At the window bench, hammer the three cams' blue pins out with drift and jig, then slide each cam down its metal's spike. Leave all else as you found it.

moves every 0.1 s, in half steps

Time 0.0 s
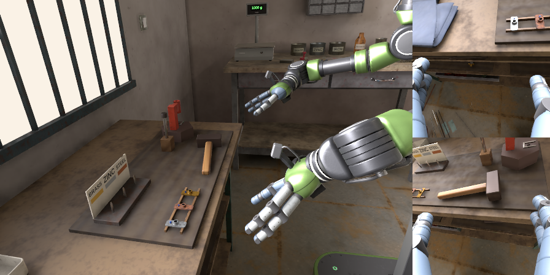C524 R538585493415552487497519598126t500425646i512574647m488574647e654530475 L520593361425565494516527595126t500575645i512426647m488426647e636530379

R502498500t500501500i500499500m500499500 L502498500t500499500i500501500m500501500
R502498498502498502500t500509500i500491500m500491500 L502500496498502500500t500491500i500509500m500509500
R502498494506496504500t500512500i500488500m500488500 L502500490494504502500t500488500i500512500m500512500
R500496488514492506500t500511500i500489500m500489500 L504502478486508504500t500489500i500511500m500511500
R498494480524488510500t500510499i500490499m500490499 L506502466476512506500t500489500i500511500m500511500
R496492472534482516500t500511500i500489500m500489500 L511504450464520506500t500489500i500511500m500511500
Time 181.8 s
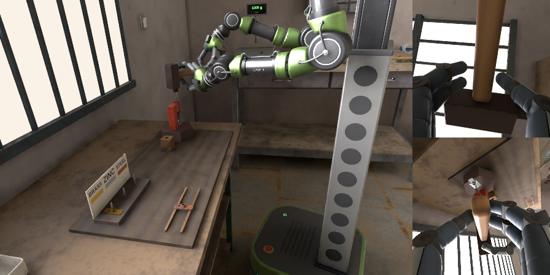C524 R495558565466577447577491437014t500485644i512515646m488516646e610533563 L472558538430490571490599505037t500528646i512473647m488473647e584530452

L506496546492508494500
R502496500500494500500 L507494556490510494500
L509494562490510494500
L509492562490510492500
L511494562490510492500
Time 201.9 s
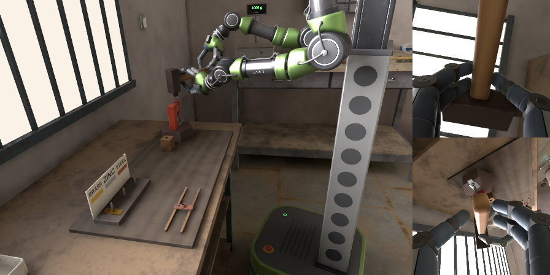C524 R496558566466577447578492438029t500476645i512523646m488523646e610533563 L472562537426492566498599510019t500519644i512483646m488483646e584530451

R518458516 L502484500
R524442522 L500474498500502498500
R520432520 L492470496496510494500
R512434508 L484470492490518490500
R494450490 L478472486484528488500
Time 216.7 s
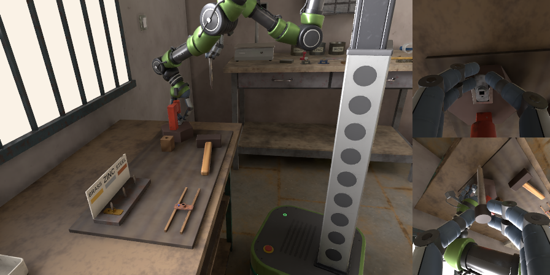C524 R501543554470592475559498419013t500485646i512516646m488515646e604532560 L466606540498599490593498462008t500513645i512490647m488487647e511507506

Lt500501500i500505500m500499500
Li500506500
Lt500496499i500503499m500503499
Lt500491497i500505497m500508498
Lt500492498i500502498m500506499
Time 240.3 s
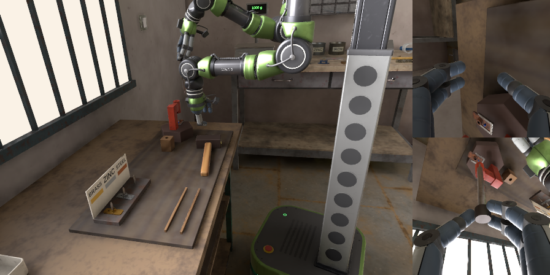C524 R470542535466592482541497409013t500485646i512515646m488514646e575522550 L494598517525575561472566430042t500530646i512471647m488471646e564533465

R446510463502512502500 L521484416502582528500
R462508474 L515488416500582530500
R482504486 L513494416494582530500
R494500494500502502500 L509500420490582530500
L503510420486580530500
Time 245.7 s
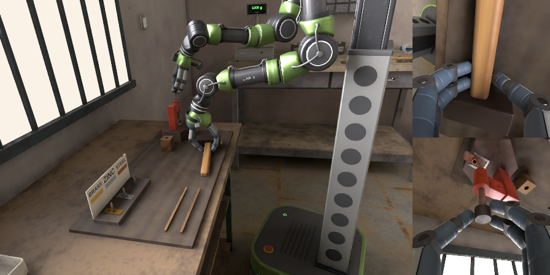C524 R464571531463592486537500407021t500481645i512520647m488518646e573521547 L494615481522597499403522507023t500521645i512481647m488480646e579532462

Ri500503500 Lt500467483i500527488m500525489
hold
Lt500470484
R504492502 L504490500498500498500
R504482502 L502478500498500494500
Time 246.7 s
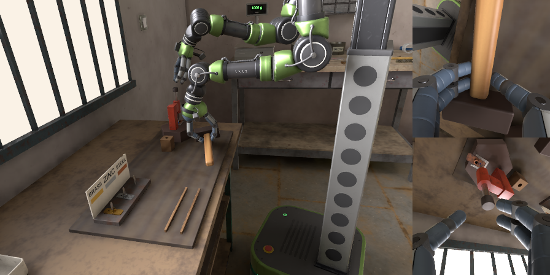C524 R468561537466591478541493409040t500471645i512528647m488527646e577523551 L494604482534594503406534494020t500518644i512482646m488481646e576532463

R577464595476474498500 L494434516502456484500
R581462595478472504500 L492440518502456484500
R583460593480470510500 L490442518504456484500
R585458589484470516500 L488444520506456482500
R585458587488470520500 L486446522508456482500
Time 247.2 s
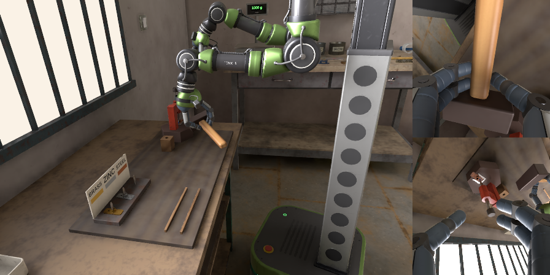C524 R485553556468585458560483421040t500471645i512528647m488527646e593530561 L492593486542589518418545466020t500518644i512482646m488481646e569533465

R583458581492474524500 L486446526508456482500
R579460573494476524500 L484446528508456484500
R567466559498480522500 L482446528510456484500
R550474543500486518500 L480448530512456484500
R532484526500492512500 L480450532514456486500
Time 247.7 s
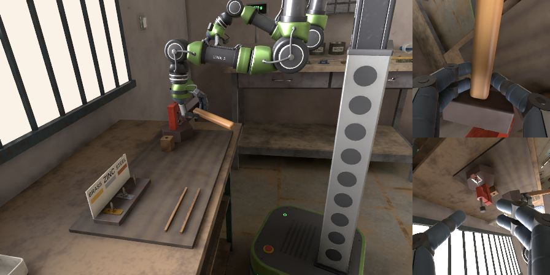C524 R498546569463578450573491432040t500471645i512528647m488527646e609533564 L488583493543582539438557446020t500518644i512482646m488482646e561533466

L478452534514458486500
L478452534514458486500
L476452536516458486500
L478454538518458488500
L478454540520458490500
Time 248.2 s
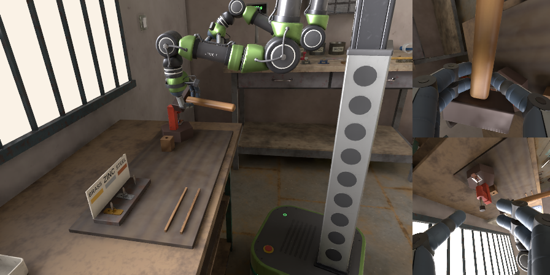C524 R499545570462577449573492433040t500471645i512528647m488527646e611533563 L482574502534572560463569438020t500519644i512482646m488482646e555533467

L478456540520458490500
L478458540520458492500
L476460542522458492500
L476462542524458494500
L478462544524458496500
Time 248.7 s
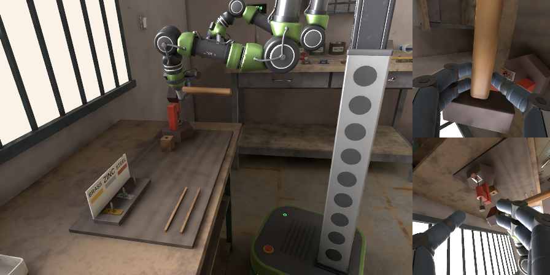C524 R499545570462577449573492433040t500471645i512528647m488527646e611533563 L476567511516560579486580442020t500519644i512483646m488482646e554533467

L480464544524458498500
L482466544526460498500
L484468544526460500500
L484468544526460502500
L486472544526460504500
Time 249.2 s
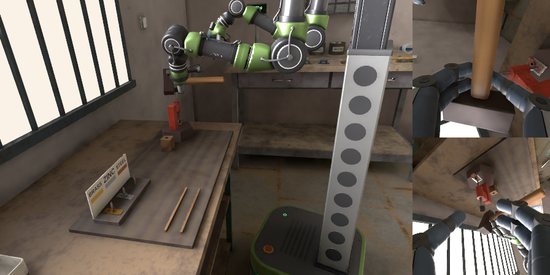C524 R499545570462577449573492433040t500471645i512528647m488527646e611533563 L471561521491544589502590456019t500520644i512483646m488483646e559533466

L488474542528460504500
L490476540528460506500
L494478538528460508500
L498482538528462510500
L502484536528462514500
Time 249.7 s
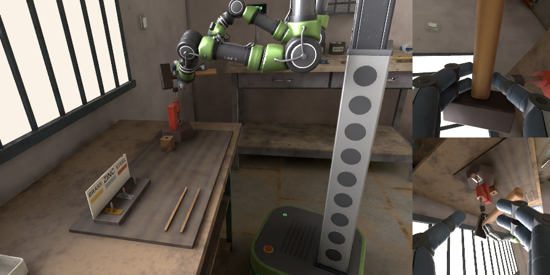C524 R499545570462577449573492433040t500471645i512528647m488527646e611533563 L468557530463525589508597476019t500520644i512483646m488483646e570533464

L504486534526462516500
L510490530526464518500
L514494526526464518500
L520496522526466520500
L524498516524466520500
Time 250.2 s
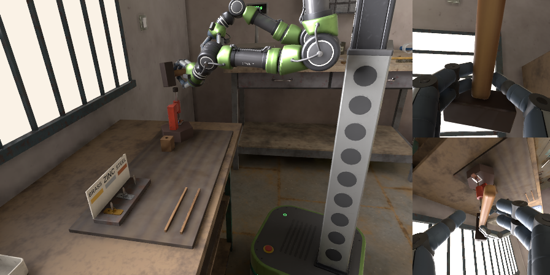C524 R499545570462577449573492433040t500471645i512528647m488527646e611533563 L469556536439503579500600495019t500520644i512484646m488484645e581531458

L524498512518472518500
L522498506514480514500
L516496504508490510500
L510494502504496506500
hold
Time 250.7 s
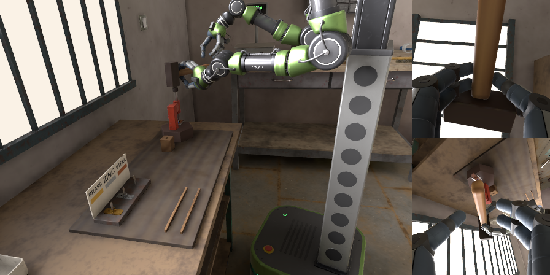C524 R499545570462577449573492433040t500471645i512528647m488527646e611533563 L471556537430492571492600503019t500520644i512484646m488484645e585530452

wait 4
R504498498
L502494498
R504498498
hold
hold
R500506496 L504498498502500502500
R496516492 L504502498504498504500
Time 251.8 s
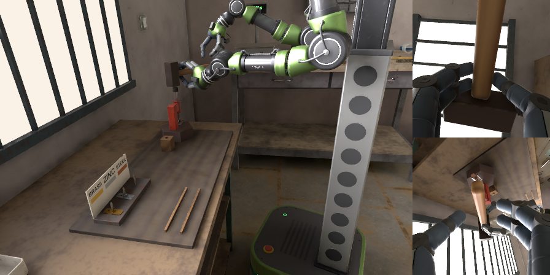C524 R499546570462577449573492433040t500471645i512528647m488527646e611533563 L471556537430492571491600503019t500520644i512484646m488484645e585530452

R492530486 L502506498506498504500t500469485i500523489m500521490
R488538480 L502506498506498504500
R486546478500498500500
R484546478 L502498498
R488540482 Lt500468484i500521490m500519491
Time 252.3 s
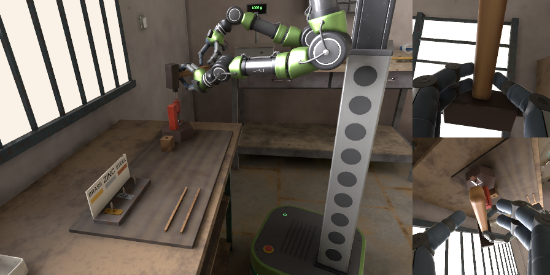C524 R496554566462577449574492433040t500471645i512528647m488527646e611533563 L471558536429488570489599506019t500521645i512485645m488484645e585530452

R490530486
R496516492
hold
hold
Rt500503500i500496500m500497500
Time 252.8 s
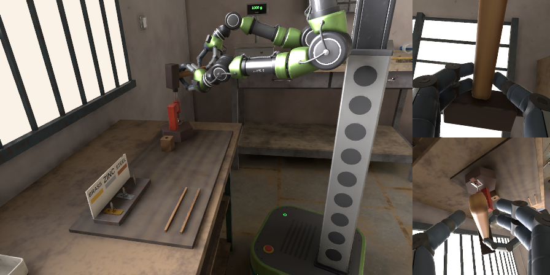C524 R495558564462577449574492433040t500471645i512528647m488527646e611533563 L471558536429488570489599506019t500521645i512485645m488484645e585530452

Rt500511500i500488500m500489500
Rt500511500i500488500
Rt500511500i500489500m500489500
Rt500504499i500497499m500498500
Rt500513495i500489496m500490497
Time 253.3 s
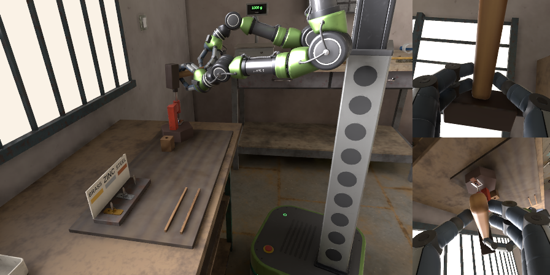C524 R495558564462577449574492433018t500482645i512516647m488517647e611533563 L471558536429488570489599506019t500521645i512485645m488484645e585530452

Rt500524487i500481491m500481491
Rt500529484i500477489m500476489
Ri500477489m500476489
Ri500476489
Rm500476489
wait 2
L502498498t500482493i500511496m500510496
Lt500501500i500501500m500501500
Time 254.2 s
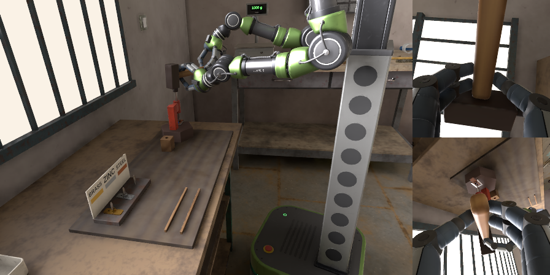C524 R495558564462577449574492433014t500485644i512515646m488516646e611533563 L471558536429488570489599506020t500521645i512484645m488484645e585530452

Lt500501500i500499500m500499500
Lt500502500i500497500m500497500
Lt500502500i500496500m500496500
Lt500504500i500492501m500493501
Lt500504500i500492501m500493501
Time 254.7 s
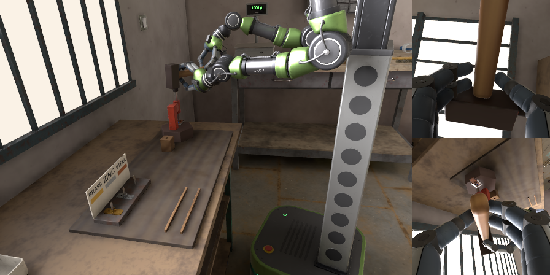C524 R495558564462577449574492433014t500485644i512515646m488516646e611533563 L471558536429488570489599506029t500526645i512480646m488480645e585530452

Lm500494501
Lt500501500i500496500m500496501
L504500500t500499500i500498500
R502496500500496500500 L504500506500502500500t500499500
R500492500500488498500 L504498516498504498500m500499500
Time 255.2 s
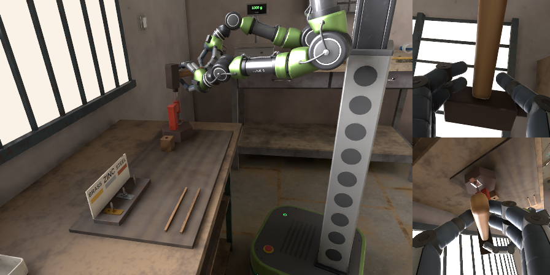C524 R495558564463577448575492434014t500485644i512515646m488516646e611533563 L471558537430488570489599506037t500528645i512474646m488474646e585530452

R498492502500486498500 L506496532496506496500
R498492502500490498500 L506494546492508494500
L507494556490510494500
L507492562488510492500
L509492562488510492500
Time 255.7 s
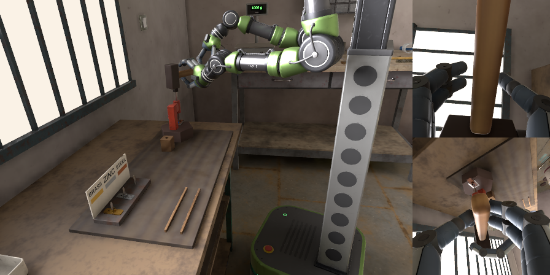C524 R494557565467578447578490438014t500485643i512515646m488516646e608533564 L472557547434496575494600501037t500528645i512474646m488473646e579531453

L509492562488510492500
L507494558490510494500
L507496548492510494500
L498464524492508506500
Rt500527486m500476488 L484404492492506524500
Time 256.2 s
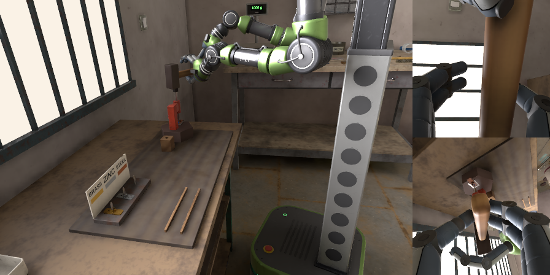C524 R494557565467578447578490438014t500485643i512515646m488516646e608533564 L473554557439502579496600494037t500528645i512474646m488473646e572532457

L492356488492504542500
R504500498500498500500 L520330512493504550500
L540360536496504538500t500492499
Ri500474487m500477489 L540446538498502512500t500489499
L516580518502498472500t500490499
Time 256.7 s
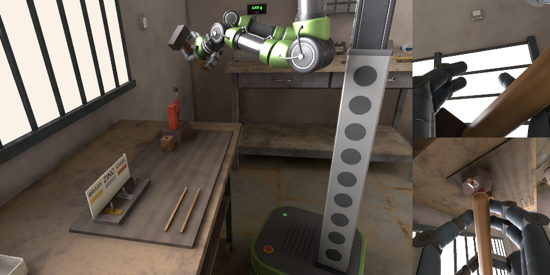C524 R495557565467578446578491439014t500485643i512516647m488515645e608533564 L477532560441491580473596491039t500530645i512474646m488473646e573532454

R500498496 L478712490507496434500t500492500
L456754466509496422500
L456642454506496456500t500499500
L472502460502498496500t500503500
L490442476498498514500t500504500
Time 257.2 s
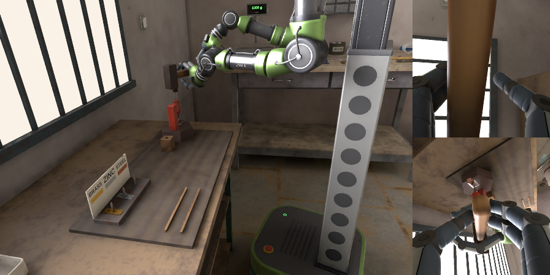C524 R494557564467578446578491439014t500484644i512515646m488515645e608533564 L469561555439505579503600495035t500526645i512474646m488473646e571533459

R506496500
hold
hold
hold
hold
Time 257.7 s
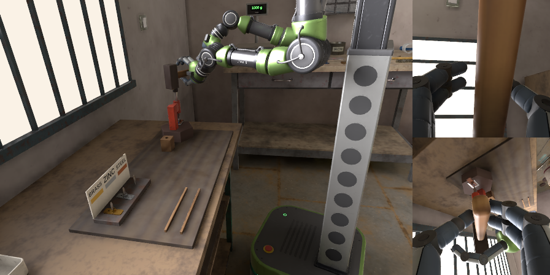C524 R494557564467578446578491439014t500484644i512515646m488515645e608533564 L469557554439504579500600494037t500528645i512474646m488473646e572533458

hold
hold
L508434500496502520500
L514374506492502540500
R502498500 L538334528491504552500
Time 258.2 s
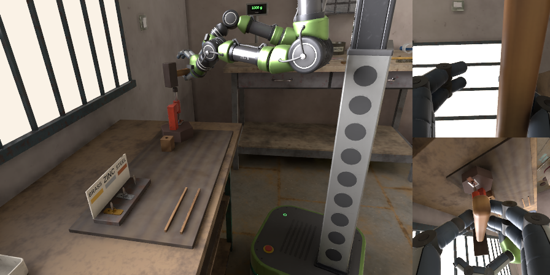C524 R494556565467578446578491438014t500484644i512515646m488514645e608533564 L470548554439499579487599491043t500534645i512474646m488473646e573532457

L555332553494504548500t500496500
R506506496498498500500 L553402553498502524500t500492500
R504504496 L534504534502498494500t500490500
L494650502506496452500t500491499
L464758474509496422500t500493499
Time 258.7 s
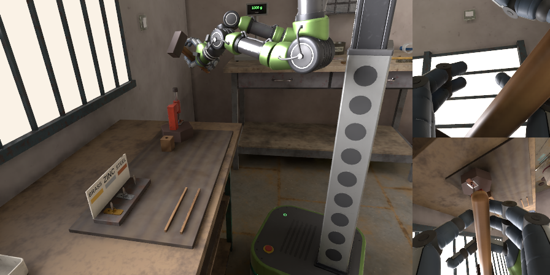C524 R495557565467577445579490439014t500485644i512515646m488515645e608533564 L476545561440498580485599492036t500526645i512474646m488473646e572532455

L454708460509496436500
L466558458502496480500t500502500
L484408472496498524500
L500340482492502546500t500504500
L526322510491504552500
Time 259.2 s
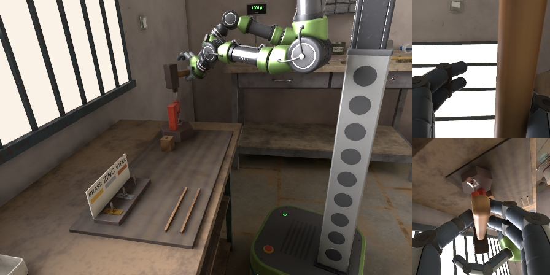C524 R494557564467577445579490439014t500484644i512515646m488514645e608533564 L471550554439501580490599491042t500532645i512474646m488473646e573532457

L550324545495504552500
L551378555498502532500t500493500
L538470542500500504500t500491500
L504610510504498464500t500491500
L472734480509496428500t500493500
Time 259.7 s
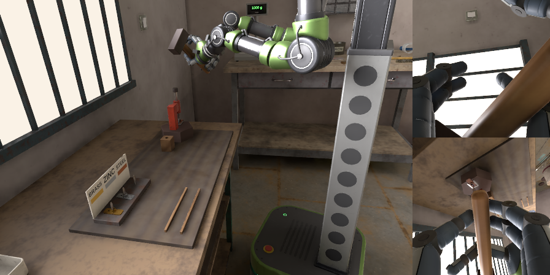C524 R495558565467577445579490439014t500485644i512515646m488515645e608533564 L477542561441496580482598491037t500527645i512474646m488473646e572532455

L456738460509494428500t500495500
L462606458504496466500t500500501
L478450470498498512500t500503500
L496354482494500542500
R506498500 L516324502491502552500
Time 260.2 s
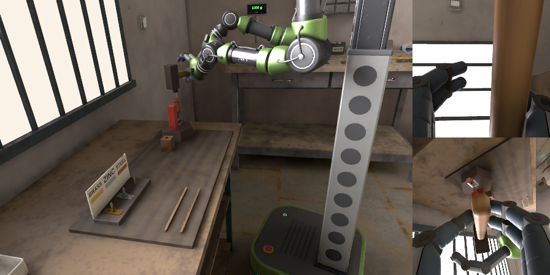C524 R494557565467577445579490439014t500484644i512515646m488514645e608533564 L471552554439502579492599491039t500530646i512474646m488473646e572532457

R506498500 L544326532491504552500
L553354553496504540500
L546440546500500512500t500492499
Rt500526487i500473486m500478490 L516564520504498476500t500491499
L480698490507496438500t500492499
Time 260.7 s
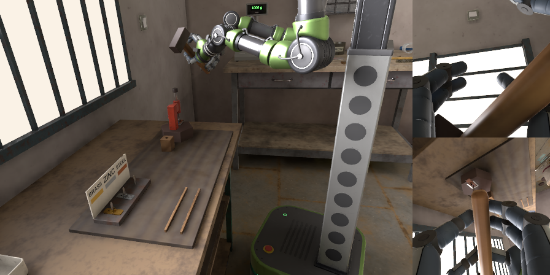C524 R495558565467577445579490439014t500484644i512515646m488515645e608533564 L477539561441495580479597491038t500528645i512474646m488473646e572532454

L458756466509496422500t500494500
R498496496 L458652458506496454500
Rt500528486i500475488 L472494464502498500500t500501500
L490372478496500536500t500503500
L508328492491502550500
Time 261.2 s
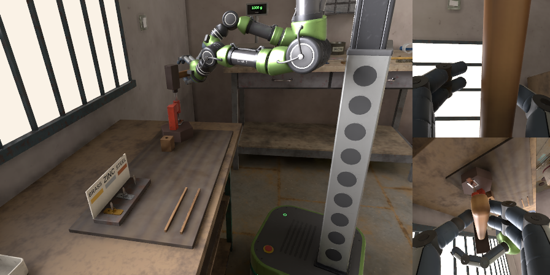C524 R494557565467577445579490439014t500484644i512514645m488514645e608533564 L470553555439502580494600493037t500527645i512474646m488473646e572532458

L536324524491502552500
L551336551496504546500t500497500
R504506498 L549414553498502520500t500493500
L528520530502498490500t500492500
L490662498507496450500t500492500
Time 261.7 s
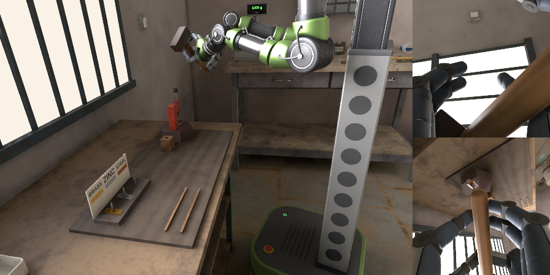C524 R495558565468577445579490439014t500484644i512515646m488514645e608533564 L477536561441493580476597491039t500529646i512473646m488473646e572532454

L462760470509496420500
L454696456507496438500
L464550458502496482500t500501500
L482450474498498512500t500503500
L496448486
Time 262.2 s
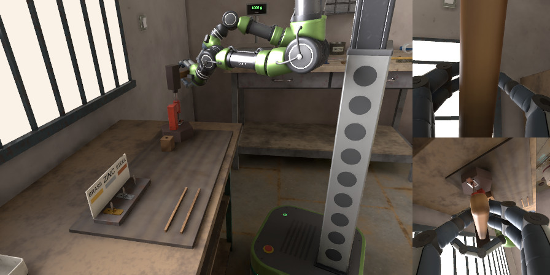C524 R494558565468577445579490439014t500484644i512514646m488515645e608533564 L470560555439506579501600493036t500527645i512474646m488473646e571533458

L502474494
hold
hold
hold
hold
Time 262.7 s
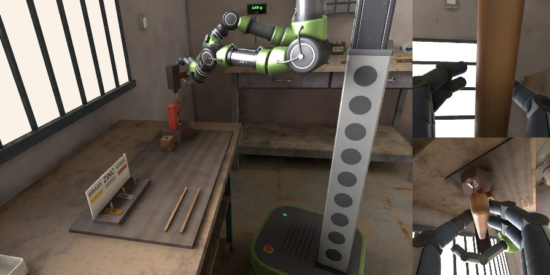C524 R494558565468577445579490439014t500484644i512514646m488515645e608533564 L470558554439505579499600493038t500528645i512474646m488473646e572533458

hold
R504496498502502502500 L504436498500500520500
L510376502498502538500
L530334522495504550500
R504502498502500500500t500528485i500476488m500480491 L548332544496504548500
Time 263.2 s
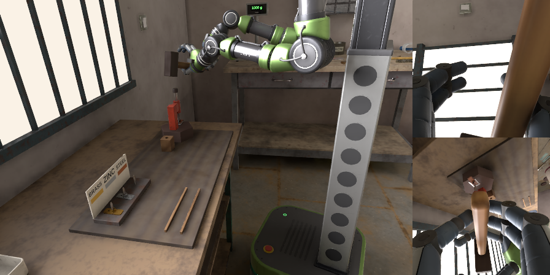C524 R494557565466577446578491438014t500484644i512515646m488514644e608533564 L472541556440494580479597491045t500535646i512473646m488473646e574532456

L549404549498502524500t500492499
L534506536500498494500t500490499
L496648504504496452500t500491499
Ri500474487m500478491 L464756476509496422500t500493500
R496496494 L456706460509494436500
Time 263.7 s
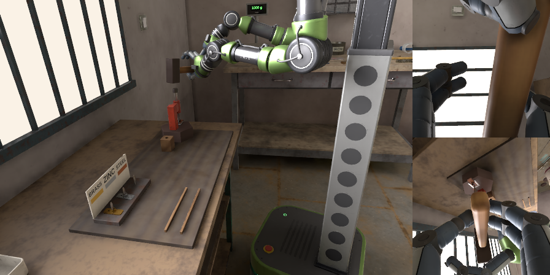C524 R495558565466578447578492438014t500484644i512514646m488515646e609533563 L473559559440505580499600493034t500525645i512474646m488473646e571532457

L466558460504496480500t500502500
L486408474498498524500t500504500
L502340484494502546500
Rt500526487i500476488 L524322510491504552500
L544324538493504552500
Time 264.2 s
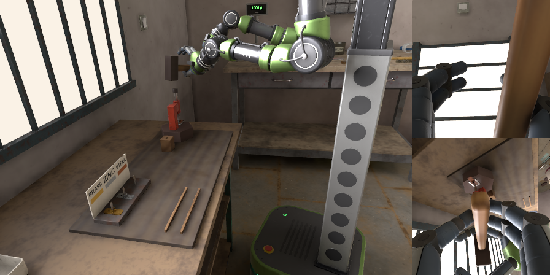C524 R494557565466577447578492438014t500484644i512515646m488514645e609533563 L472543555440496580482598492045t500535645i512473646m488473646e574532456

R504506498 L547378548496502532500t500493500
L538470542500500504500t500491500
L506608514504498464500t500491500
L474730484509496430500t500493499
L458736462509494428500t500495499
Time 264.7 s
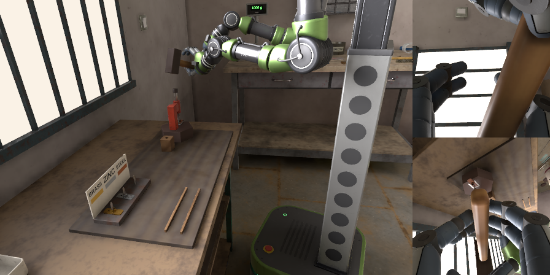C524 R494558565466577447578492438014t500484644i512514646m488514646e609533563 L474555559440503580495600493035t500525645i512473646m488473646e572532456

L462606458504496466500t500501500
Rt500525488i500477489m500479490 L478450470500498512500
L496354482494500542500t500503500
R506498498 L516326500491502552500t500502500
R504498498 L542326528491504552500
